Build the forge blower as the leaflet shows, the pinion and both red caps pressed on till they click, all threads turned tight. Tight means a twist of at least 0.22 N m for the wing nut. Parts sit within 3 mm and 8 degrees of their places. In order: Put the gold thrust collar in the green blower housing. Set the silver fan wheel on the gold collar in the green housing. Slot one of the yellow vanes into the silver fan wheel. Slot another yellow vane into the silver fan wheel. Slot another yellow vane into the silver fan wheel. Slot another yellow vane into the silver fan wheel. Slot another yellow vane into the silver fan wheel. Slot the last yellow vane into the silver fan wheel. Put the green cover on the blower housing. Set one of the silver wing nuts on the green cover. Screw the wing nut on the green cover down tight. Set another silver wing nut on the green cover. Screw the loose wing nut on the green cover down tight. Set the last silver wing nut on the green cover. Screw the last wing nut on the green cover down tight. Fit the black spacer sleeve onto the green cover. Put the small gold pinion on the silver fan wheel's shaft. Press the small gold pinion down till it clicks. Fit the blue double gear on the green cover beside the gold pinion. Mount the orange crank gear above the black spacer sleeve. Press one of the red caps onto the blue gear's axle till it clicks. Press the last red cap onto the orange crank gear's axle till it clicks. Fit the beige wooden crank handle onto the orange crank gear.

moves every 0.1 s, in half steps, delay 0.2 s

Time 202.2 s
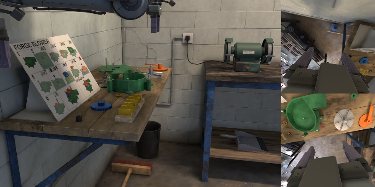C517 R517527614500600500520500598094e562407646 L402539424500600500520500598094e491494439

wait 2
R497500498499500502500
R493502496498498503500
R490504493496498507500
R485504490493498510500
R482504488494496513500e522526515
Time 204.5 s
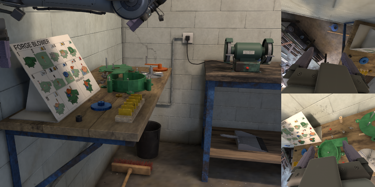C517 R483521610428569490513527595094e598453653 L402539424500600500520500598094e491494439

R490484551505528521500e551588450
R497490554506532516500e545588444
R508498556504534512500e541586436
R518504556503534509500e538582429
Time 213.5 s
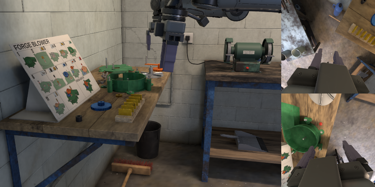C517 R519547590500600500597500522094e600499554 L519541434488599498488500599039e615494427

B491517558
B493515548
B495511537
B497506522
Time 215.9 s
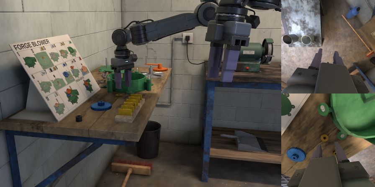C517 R477583543500600500568500573044e564504538 L545540409489599495461500592039e640494427

hold
hold
hold
hold
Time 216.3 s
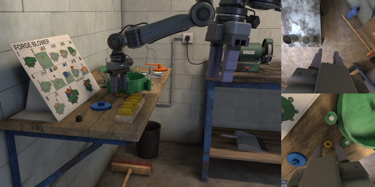C517 R474587544500600500566500575044e560505538 L545541409489599495461500592039e640494427

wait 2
R498506499
R497514501
R497522501
R498524499502500501500
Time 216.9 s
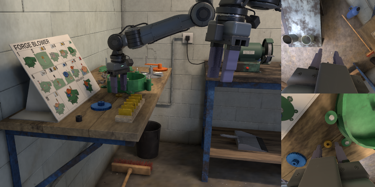C517 R474588544500600500567500575044e560505538 L545541409489599495461500592039e640494427

R498520499
R500512500
hold
hold
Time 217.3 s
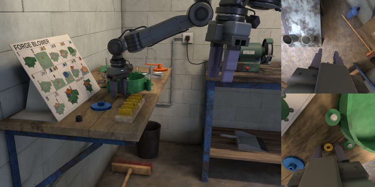C517 R474592543500600501567500575044e558504537 L545541409489599495461500592039e640494427

hold
R500500500500500500460
R500500500500500500460
R500500500500500500460
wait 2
R500500500500500500471
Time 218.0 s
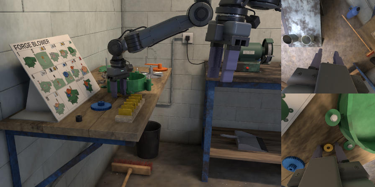C517 R474592544500600501567500575036e558504537 L545541409489599495461500592039e640494427

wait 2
R500496500
R500490500
R500474500
R500456500
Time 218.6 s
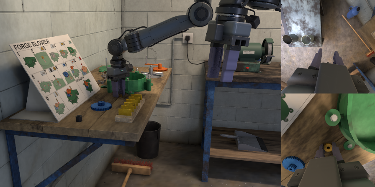C517 R474592544500600501567500575028e558504537 L545541409489599495461500592039e640494427

R501442506
R504432515500504500500
R506438533498512499500
R510456553498520499500
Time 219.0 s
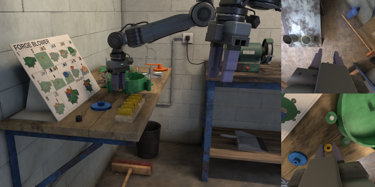C517 R474583544500600501567500575028e561505539 L545541409489599495461500592039e640494428

R512474571500526500500
R515490588500532500500
R519504597500534500500
R517514596500534500500
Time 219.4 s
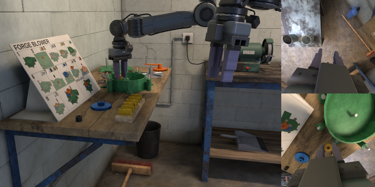C517 R476573555500600500576500565028e564505540 L545541409489599495461500592039e640494428

R516520586501532498500
R514526575501528498500
R511524558502522501500
R507518539502514501500
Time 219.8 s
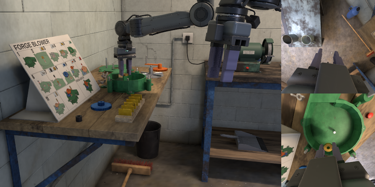C517 R480575575500600499590500543028e561505539 L545541409489599495461500592039e640494428

R505512521500508500500
hold
hold
hold
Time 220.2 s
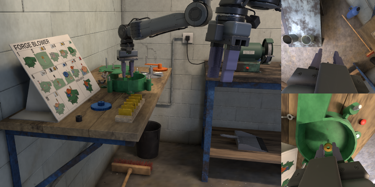C517 R482580584500600500595500532028e557504539 L545541409489599495461500592039e640494428

hold
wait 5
R500502500
R499504502
R499506502503500499500
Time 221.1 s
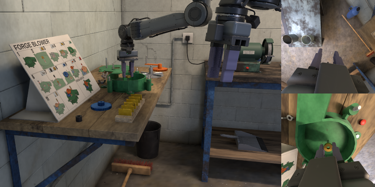C517 R482580585500600500595500532028e557504539 L545541409489599495461500592039e640494427

R500508500
R500508500
R500508500
R498508499
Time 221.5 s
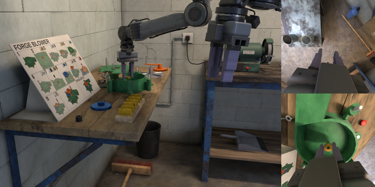C517 R482581585500600501595500532028e557505540 L545541409489599495461500592039e640494427

R500506500
R500504500
hold
hold
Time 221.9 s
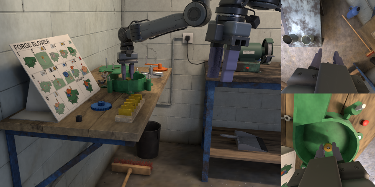C517 R482583585500600501595500532028e556504540 L545541409489599495461500592039e640494427

hold
R500510500
R500520500
R500528500
R500532500
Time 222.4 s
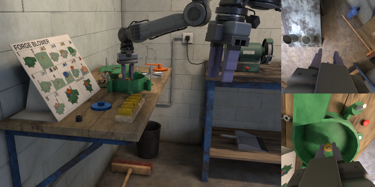C517 R482584585500600501595500532028e556504540 L545541409489599495461500592039e640494427

R500524500
R500514500
hold
hold
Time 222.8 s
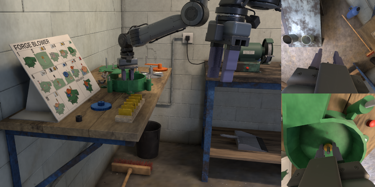C517 R482590585500600501595500532028e554504540 L545541409489599495461500592039e640494427

hold
R500500500500500500510
hold
hold
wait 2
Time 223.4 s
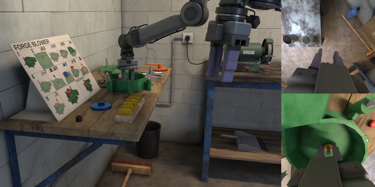C517 R482591585500600501595500532028e553504540 L545541409489599495461500592039e640494427

hold
R500496500
R500488500
R500474500
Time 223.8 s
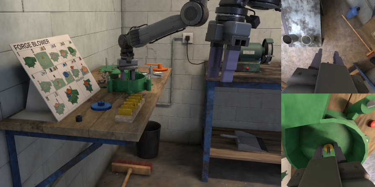C517 R482591585500600501595500532038e553504540 L545541409489599495461500592039e640494427

R500456500
R504444505
R507438514500504500500
R515438532500512500500
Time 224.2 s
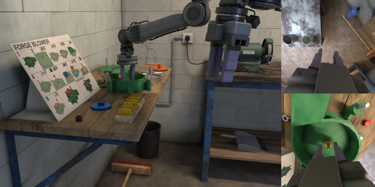C517 R482583585500600501595500532038e556504540 L545541409489599495461500592039e640494427

R525442553498518499500
R534456574498524499500
R540470587500530500500
R544484595500534500500
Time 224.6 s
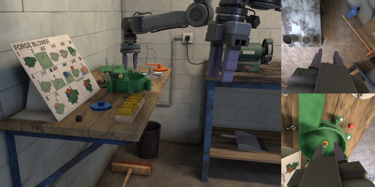C517 R486570594500600500598500522038e559505542 L545541409489599495461500592039e640494428

R548494600500536500500
R549498603500536500500
R549500603501534498500
R549504603501534498500
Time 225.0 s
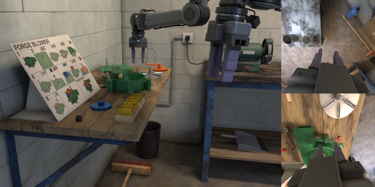C517 R496567615500600500600500496038e556504546 L545541409489599495461500592039e640494428

R545506601502536501500
R542514594502534501500
R540524583501528498500
R531528565501522498500
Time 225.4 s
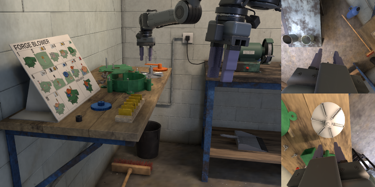C517 R507568637499600500595501470038e549502557 L545541409489599495461500592039e640494428

R520524542500514500500
R510516521500508500500
R504506508
hold
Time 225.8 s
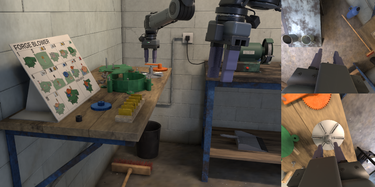C517 R513574649500600500590500456038e544499567 L545541409489599495461500592039e640494428

hold
R500500500
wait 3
R500508500
R503518499
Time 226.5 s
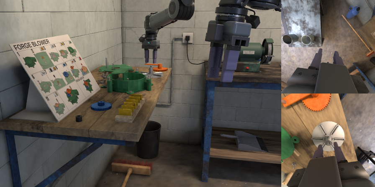C517 R513574650500600500590500455038e543499568 L545541409489599495461500592039e640494427

R501530498
R501542498
R500542500
R500536500
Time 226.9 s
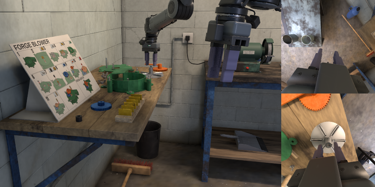C517 R513579650500600500590500455038e543498569 L545541409489599495461500592039e640494427

R500524500
R500514500
R499506502
hold
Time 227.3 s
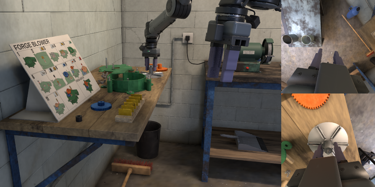C517 R513586650500600500590500455038e541497571 L545541409489599495461500592039e640494428

hold
R500500500502500501462
hold
R501500498500500500500
hold
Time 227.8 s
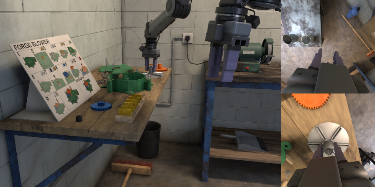C517 R513587650500600501590500455038e540497572 L545541409489599495461500592039e640494427

hold
hold
R500498500
R500492500
R498480499
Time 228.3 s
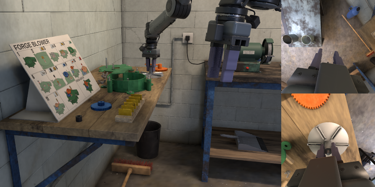C517 R513587650500600501590501455023e540497571 L545541409489599495461500592039e640494427

R496460492500496500500
R492440483500492500500
R486424471500486500500
R479418459500482500500
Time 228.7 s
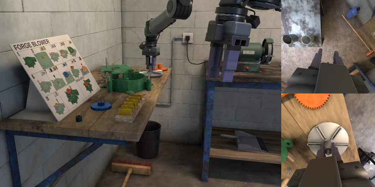C517 R513582649500600501590500457023e542498569 L545541409489599495461500592039e640494427

R474428446500476500500
R468444433498472499500
R463466419498466499500
R457484410500460500500
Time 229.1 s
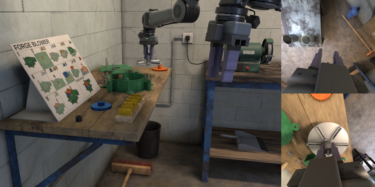C517 R509566640500600501595501469023e549502560 L545541409489599495461500592039e640494427

R453496405500458500500
R453500403500458500500
R454500404500458500500
R454502404498458499500
